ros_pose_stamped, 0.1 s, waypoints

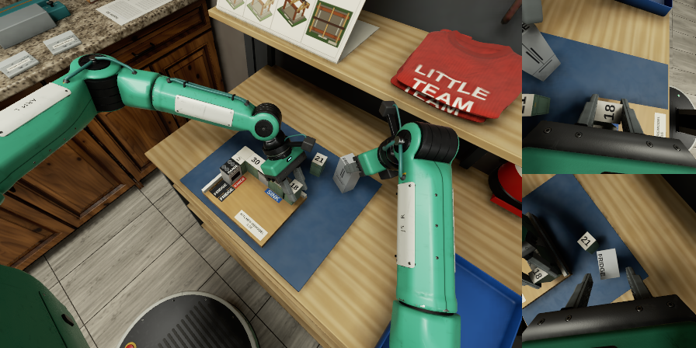R 753 -75 155, 19 41 -89, 91 -42 0, 58. L 618 12 90, -6 -57 -82, -100 -2 9, 37. Base. Camera 344 -158 691, 35 39 -85, 69 -72 -5
right_pose: {position: {x: 0.7533, y: -0.0753, z: 0.1552}, orientation: {x: -0.820, y: -0.523, z: -0.198, w: 0.125}}
right_gripper: {position: 0.0580}
left_pose: {position: {x: 0.6179, y: 0.0123, z: 0.0900}, orientation: {x: 0.689, y: -0.660, z: 0.181, w: 0.237}}
left_gripper: {position: 0.0371}
base: {forward: 0.0000, left: 0.0000, turn_left: 0.000}

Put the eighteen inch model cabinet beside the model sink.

right_pose: {position: {x: 0.7538, y: -0.0756, z: 0.1553}, orientation: {x: -0.820, y: -0.523, z: -0.198, w: 0.125}}
left_pose: {position: {x: 0.6205, y: 0.0175, z: 0.0891}, orientation: {x: 0.689, y: -0.660, z: 0.181, w: 0.237}}
left_gripper: {position: 0.0265}
base: {forward: -0.0001, left: 0.0000, turn_left: 0.000}
